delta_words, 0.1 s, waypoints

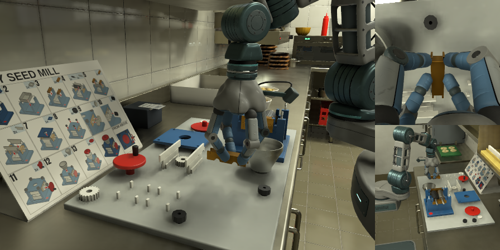R 106 244 585, 0 100 0, -95 -1 -31, 31, tips 0 -24 156, 25 0 157, 0 26 157, -24 0 157. Base. Camera 1199, 0 30 95, 100 -1 0

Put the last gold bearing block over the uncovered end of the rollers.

R right 15 up 26 away 72 cw 2 close 15t500513494i478500489m500479489r521500489 B500500500
